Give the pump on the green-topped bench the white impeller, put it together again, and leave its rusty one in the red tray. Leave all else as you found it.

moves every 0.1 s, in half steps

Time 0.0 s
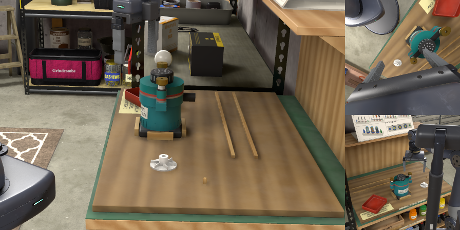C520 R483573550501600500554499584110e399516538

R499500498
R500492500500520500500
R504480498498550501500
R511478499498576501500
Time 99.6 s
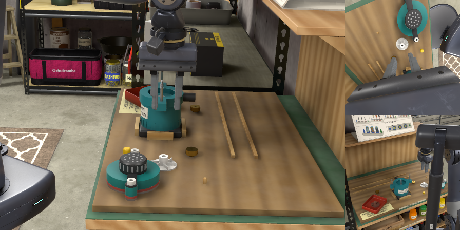C520 R501594518500600500400500499034e418520532

R499596489
R497578499
R498552501500500500500
R498528501
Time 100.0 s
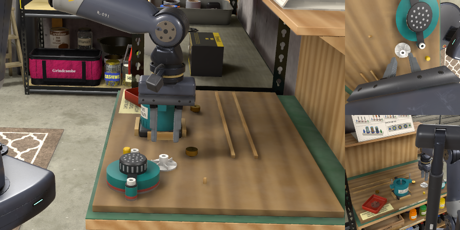C520 R501609518500600500400500499034e422521531

hold
hold
hold
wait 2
R499516498
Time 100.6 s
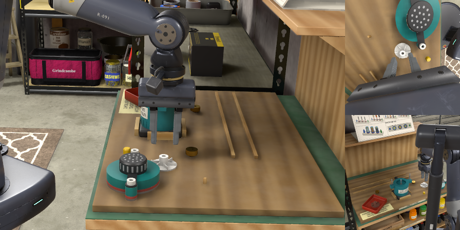C520 R501610518500600500400500499034e422521531

R496532497
R496536497
R497528499
R497524499
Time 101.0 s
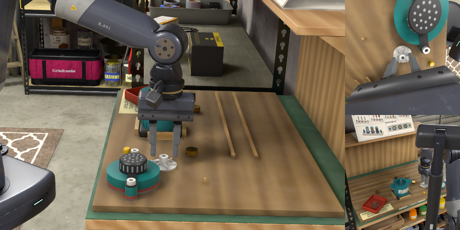C520 R500617517500600500400500499034e425522531

R497520499
hold
hold
hold
R499500498500500500474
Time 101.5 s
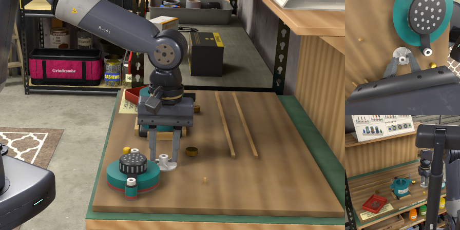C520 R500619517500600500400500499034e426523530

hold
hold
R498498501
hold
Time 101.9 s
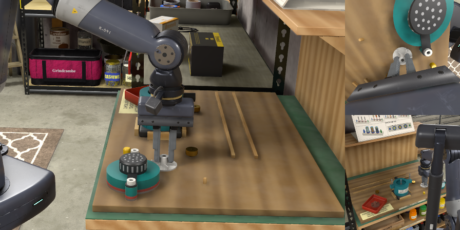C520 R500619517500600500400500499018e426523530

hold
hold
hold
R499472498
R499442498
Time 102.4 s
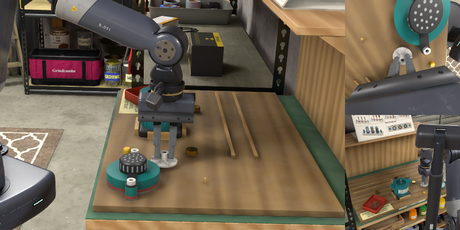C520 R501615517500600500400500499018e425523531

R497414499
R497398499
R498388501
R499390507
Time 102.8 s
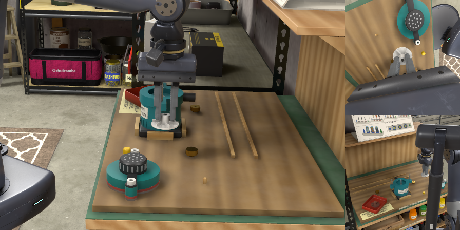C520 R500593518500600500400500499018e419520532

R497398524
R495412546
R494440574
R494466594
